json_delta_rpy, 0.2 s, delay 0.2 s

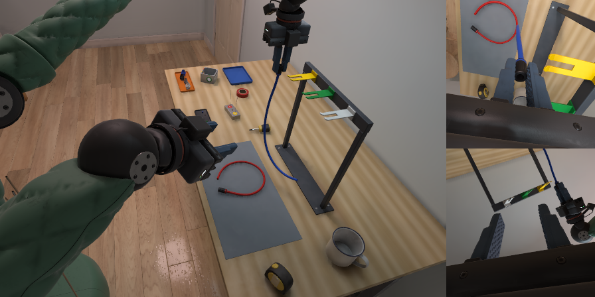R 627 436 456, 5 89 -45, -95 18 25, 45. L 548 827 409, 3 -2 -100, 59 80 0, 15. Camera 836 137 790, -40 59 -70, 80 60 5

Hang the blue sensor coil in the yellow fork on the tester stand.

{"right": {"position": {"x": -0.1, "y": 0.1, "z": 0.1}}, "left": {"position": {"x": 10.3, "y": 13.3, "z": -0.6}, "grip": 0.00}}
